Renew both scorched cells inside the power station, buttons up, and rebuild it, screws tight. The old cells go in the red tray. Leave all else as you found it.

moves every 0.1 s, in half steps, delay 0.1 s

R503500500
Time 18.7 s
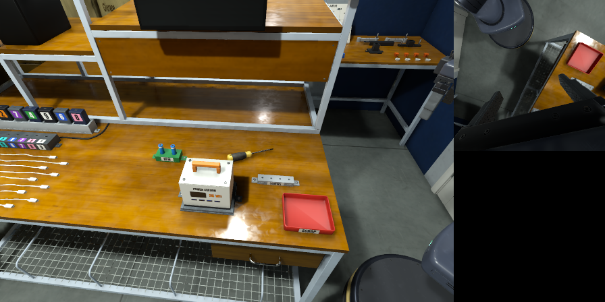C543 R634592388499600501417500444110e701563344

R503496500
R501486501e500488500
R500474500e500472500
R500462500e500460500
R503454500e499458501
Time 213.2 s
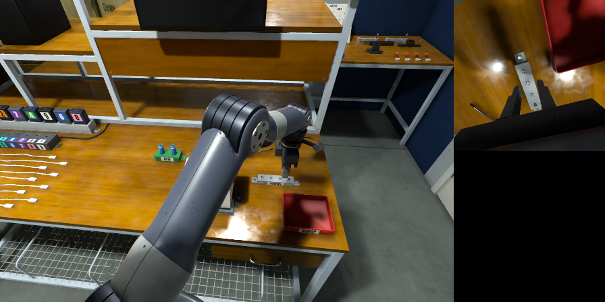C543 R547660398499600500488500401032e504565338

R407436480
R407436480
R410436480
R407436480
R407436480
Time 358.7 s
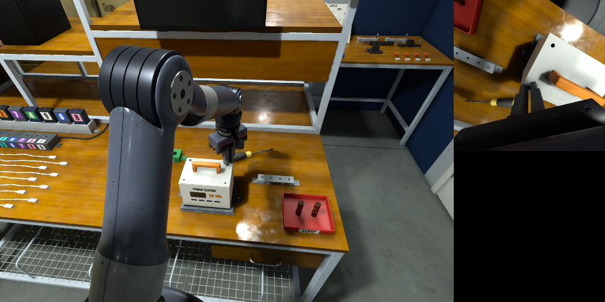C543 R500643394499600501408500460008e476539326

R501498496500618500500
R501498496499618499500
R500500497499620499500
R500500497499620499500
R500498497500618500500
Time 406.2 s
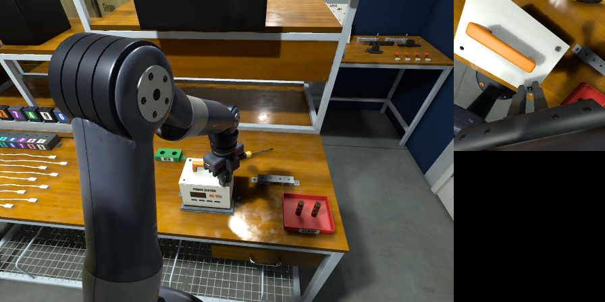C543 R498643373501600500565500576016e472531312

R500500500501382501500
R500500497500380500500
R500498497499382501500
R500498500499380501500
R500500500501382501500
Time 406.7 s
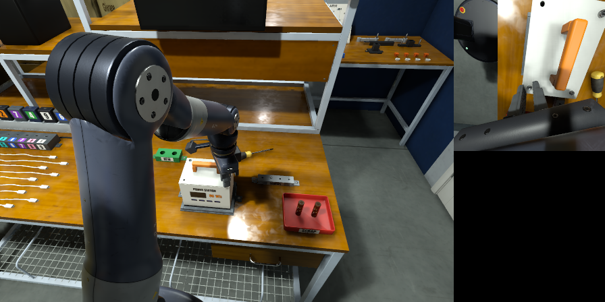C543 R497643373501600500449500586016e472531312

R499500499501382501500
R500500497500380500500
R501498499500380500500
R501498499499382501500
R501500499500382503500
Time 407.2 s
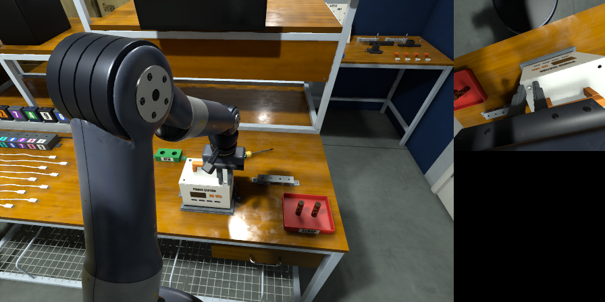C543 R497643373500600501400500492016e472531312

R499500499501378501500
R499500499501382501500
R501498499500382500500
R501500499500378500500
R500500497501380501500
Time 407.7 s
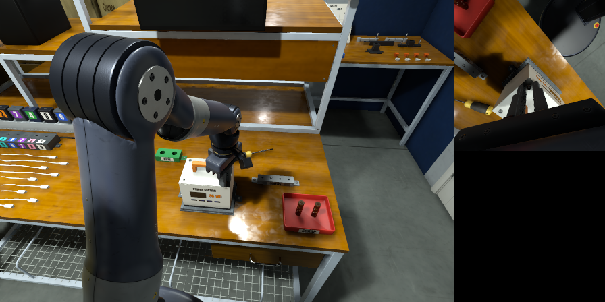C543 R497643373499600500464499407016e473531312

R500500497501382501500
R501498499501380501500
R500498500500380500500
R500500500500390500500
R501500499501432501500
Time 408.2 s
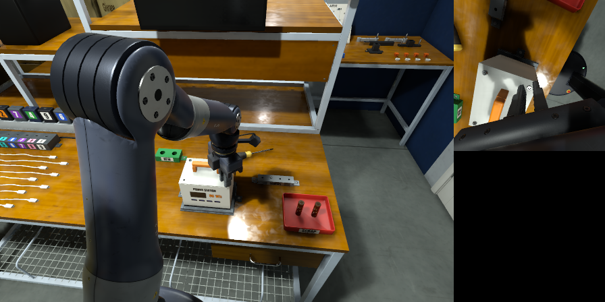C543 R497643373500600499567499426016e472531313

R501498499501474501500
R500498497500496500500
hold
R499500499500500500484
hold
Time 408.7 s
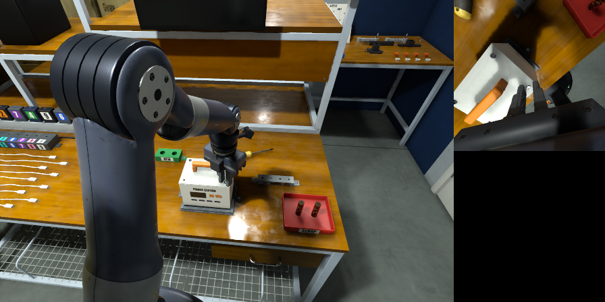C543 R497643373500600499582500442016e472531313

hold
hold
R501500499500508500500
R501500499500550500500
R500500500500594500500
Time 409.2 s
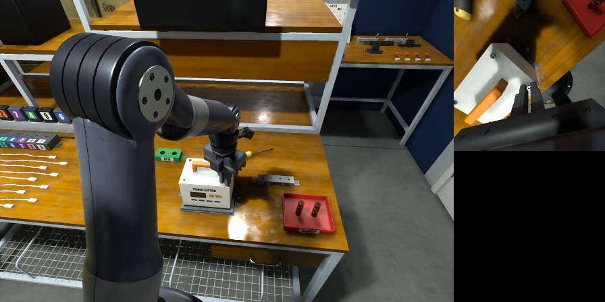C543 R497643373500600499578500437008e472531312

R500500500499616499500
R501500499499622499500
R501500499499622499500
R501500499500622497500
R501500499500622497500
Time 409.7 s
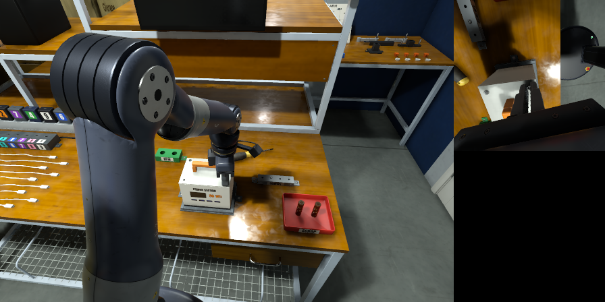C543 R497643373499600500493500400007e473531312

R501500499500620500500
R501500499500620500500
R501500499499620499500
R500500497499618499500
R500500497500620500500
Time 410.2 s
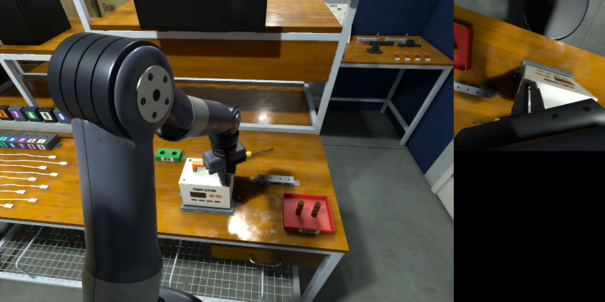C543 R497643373500600501403500474007e472531312

R500500497500620500500
R500500497500618500500
R500500497500620500500
R500500497500622500500
R500500497499622499500
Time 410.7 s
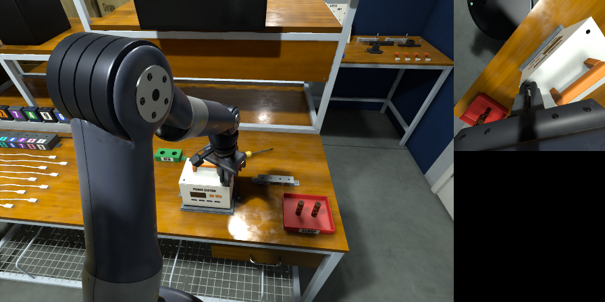C543 R498643373501600501435499576007e472531312

R500500497499618499500
R500500497500620500500
R499500499500622500500
R499500499500618500500
R499500499499620499500
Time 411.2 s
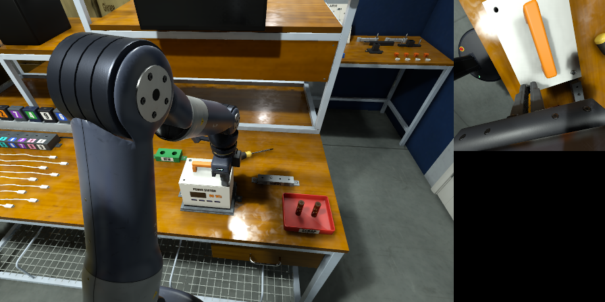C543 R498643373501600500530500596007e472531312

R499500499499620499500
R500500500500622500500
R500500500501620499500
R500500500501610499500
R500500500500572500500
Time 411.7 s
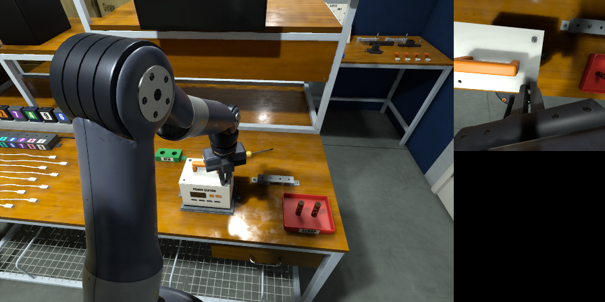C543 R497643373500600499599500515007e472531313

hold
R500500500500504500500
hold
R500500500500492500510
R500500500500450500508
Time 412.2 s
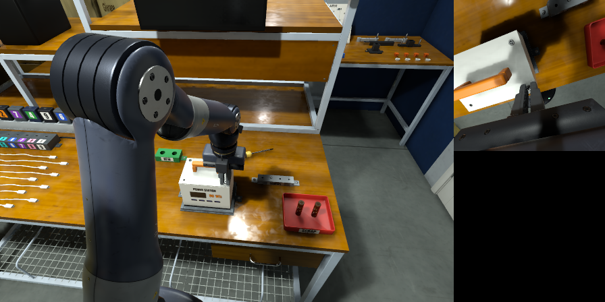C543 R497643373500600499599500483007e472531313

R501500499500404500500
R501500499501386501500
R501498499501380501500
R501498499501380501500
R499500499500378500500
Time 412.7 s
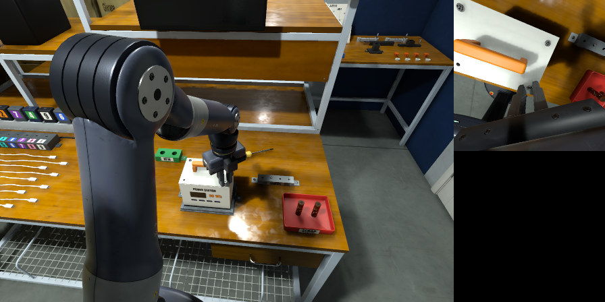C543 R498643373501600500573500568015e472531312

R499500499500380500500
R500500500501380501500
R501498499500380503500
R501498499499380501500
R500500500500380500500
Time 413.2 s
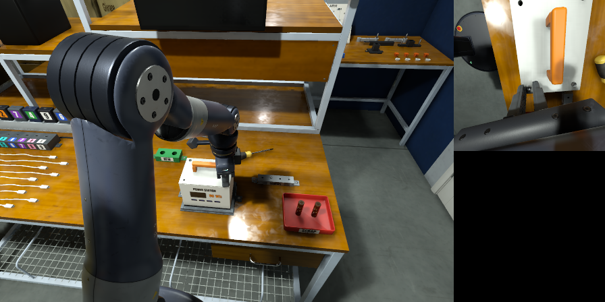C543 R497643373501600500470500595015e472531312

R499500499501380501500
R500500497501380501500
R501498499500380500500
R500498500500380500500
R499500499499380501500
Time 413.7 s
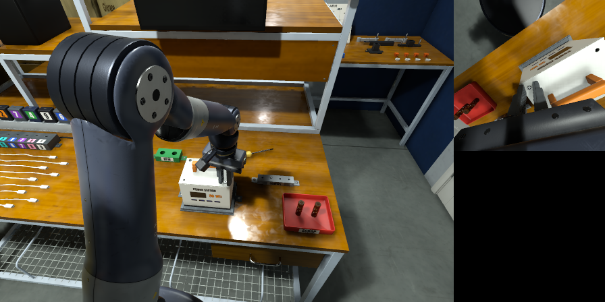C543 R497643373500600501401500514015e472531312

R500500497500380503500
R501500499501378501500
R501498499501378501500
R500498497500382500500
R501500499500380500500
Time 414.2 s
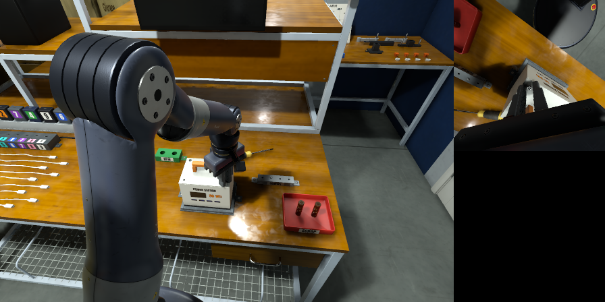C543 R497643373499600500444499417015e473531312

R500500500501382501500
R500500500501380501500
R500498497501380501500
R500498497500382500500
R501500499500388500500
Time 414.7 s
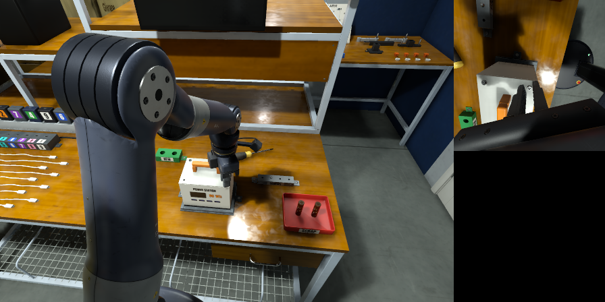C543 R497643373499600499550500413015e472531313

R500500500501428501500
hold
hold
R500498497500500500500
hold
R501500499500500500485
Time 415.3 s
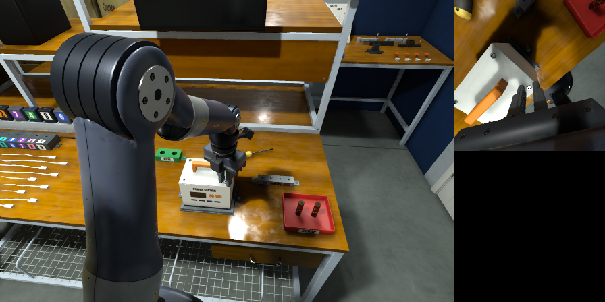C543 R497643373499600499582500442015e472531312

hold
hold
hold
R500498500500508500500
R500498500500550500500
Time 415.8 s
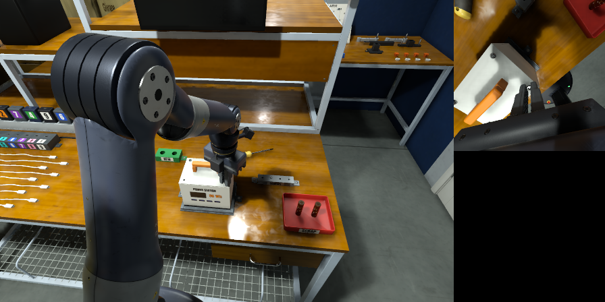C543 R497643373499600499580500440008e473531313

R500498500499594499500
R500498500500616497500
R500498500500620497500
R500498497500618500500
R500498497500620500500
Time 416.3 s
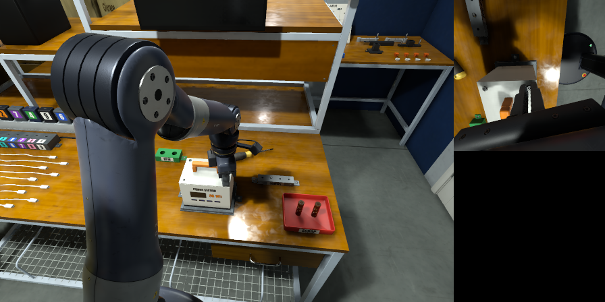C543 R497643373499600500492500400008e473531312

R500498497500618500500
R501498499499618499500
R501498499499618499500
R501498499499620499500
R500498497500622500500
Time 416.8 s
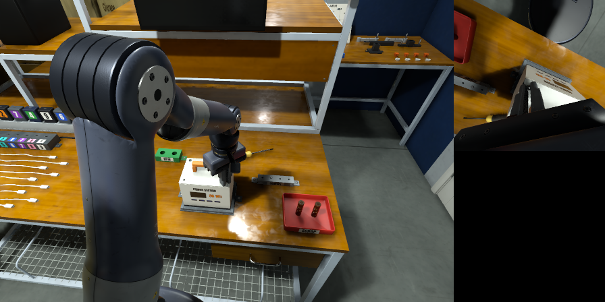C543 R497643373499600500407500464008e473531312

R500498497500618500500
R500498497499620499500
R500498497499618499500
R500498500500620500500
R500498500501622499500
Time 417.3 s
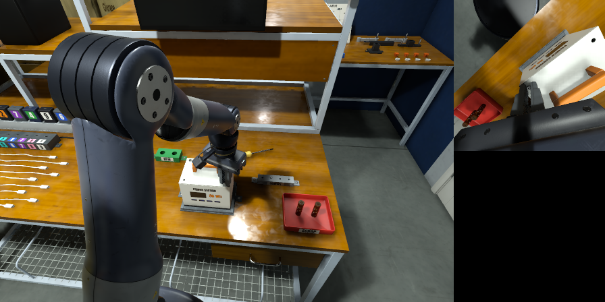C543 R497643373500600501427500568008e472531312

R501498499500620497500
R500500497500622500500
R499500499500620500500
R501500499500620500500
R501500499499620499500
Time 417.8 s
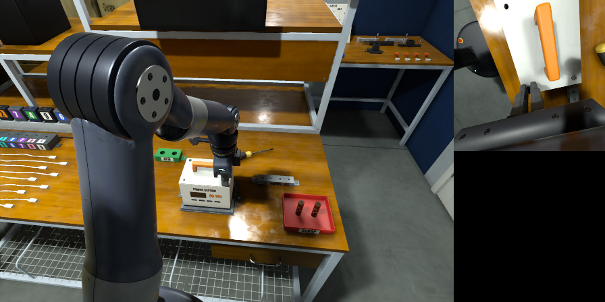C543 R497643373501600500529500596008e472531312

R501500499499620499500
R499500499500622497500
R499500499501620499500
R500500497501622499500
R500500497500612500500
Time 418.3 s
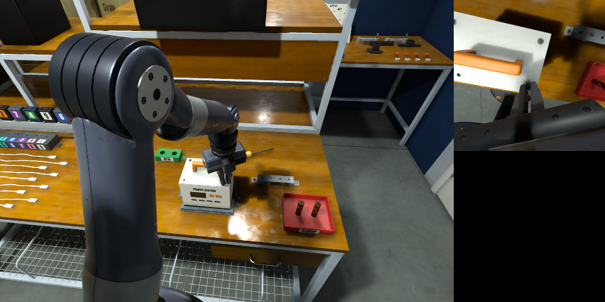C543 R497643373501600500597499526008e472531312

R500500497500570500500
R500500500500526500500
hold
hold
R500500500500500500510
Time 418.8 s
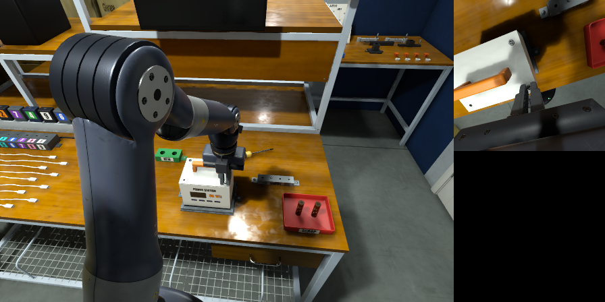C543 R497643373500600499599500483008e472531313

R500500500500500500507
hold
hold
R501496499
R504480501
R512464505500494500500
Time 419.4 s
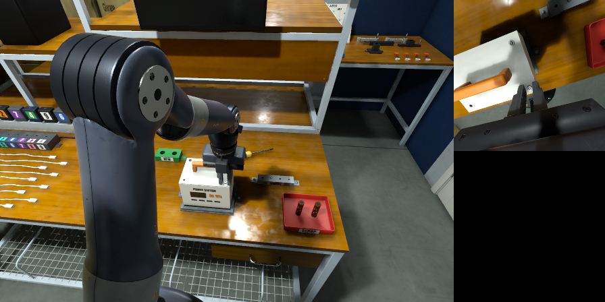C543 R498643373500600499599500483015e472531312

R523466513500470500500
R532480521500442500500
R536496525500414500500
R538506524500394500500
R538512524500384503500
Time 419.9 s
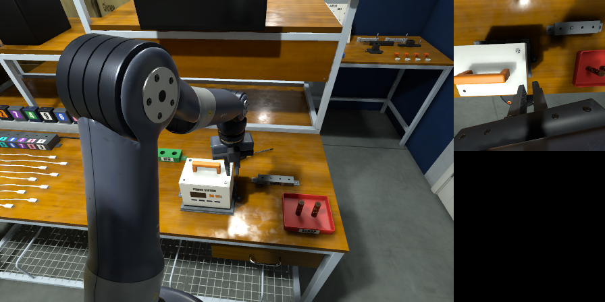C543 R505637378501600499594499533015e475533315

R536516523500384503500
R535518524501382501500
R534520523503382500500
R532522521500380500500
R531524520500384500500
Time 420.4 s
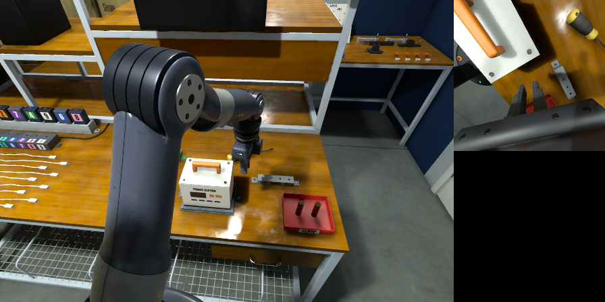C543 R514642384501600500524500597015e480537321

R531526520501382501500
R531524520501382501500
R532524521501382501500
R531524520501384501500
R531524520501382501500
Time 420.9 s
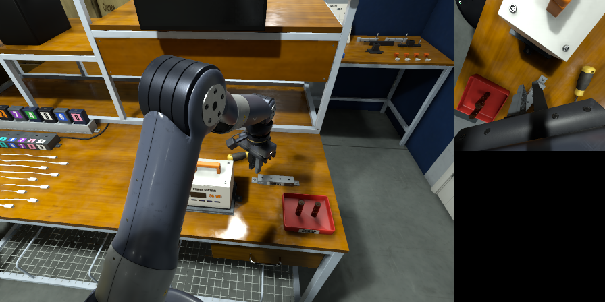C543 R523649391500600501419499558015e488546329

R531524520501382499500
R531524520501382499500
R531524520501382501500
R531524520501384501500
R530526517501382501500
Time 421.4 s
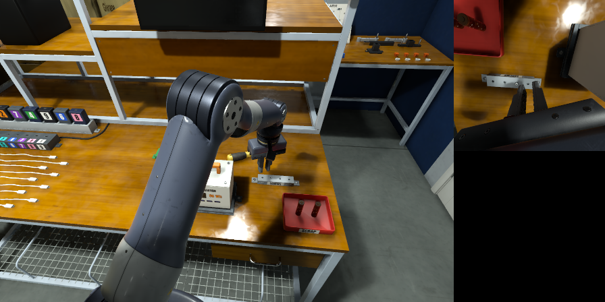C543 R531656397499600500411499454015e494554335

R529528516500382500500
R525530515501390499500
R518534513503418500500
R512534508501454501500
R506522503500480500500
